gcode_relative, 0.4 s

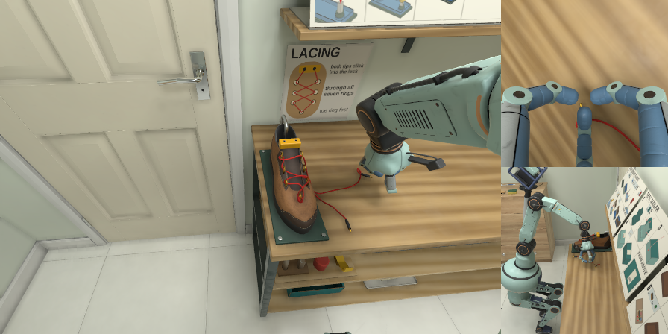R 447 -185 870, 10 -47 -88, -23 85 -48, 17, tips 0 -17 133, 14 8 133, -14 8 132. Base. Head -5 46. Camera 91 203 1305, 70 -6 -72, -8 -100 0

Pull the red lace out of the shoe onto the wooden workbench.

G91 G1 X17.3 Y6.5 Z-2.9 A0.5 B0.0 C-12.5 S16.9
